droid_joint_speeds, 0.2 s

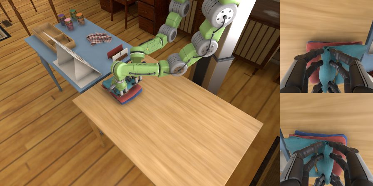R joints -38 2 29 72 126 125 49, 454 37 79, 14 -12 -98, -53 83 -18, 15, tips 19 -17 146, 18 14 146, -18 16 147, -18 -15 146. L joints -4 8 26 66 155 114 -89, 560 106 78, 10 -23 -97, 53 -81 25, 15, tips 18 17 146, 18 -14 146, -18 -15 146, -18 16 146. Torso joints 782. Base. Camera 561 864 972, -11 -62 -78, -98 22 -4

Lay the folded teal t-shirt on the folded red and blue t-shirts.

[0.00, 0.00, 0.00, 0.00, 0.00, 0.00, 0.00, 0.88, 0.000, 0.000, 0.000, 0.000, 0.002, 0.005, 0.000, 0.000, 0.000, 0.000, -0.001, 0.005, 0.00, 0.01, 0.00, -0.02, -0.02, 0.03, -0.01, 0.89, 0.000, 0.000, 0.000, 0.000, 0.000, 0.000, 0.000, 0.000, 0.009, 0.000, 0.000, 0.000, 0.000, 0.000, 0.000, 0.00]
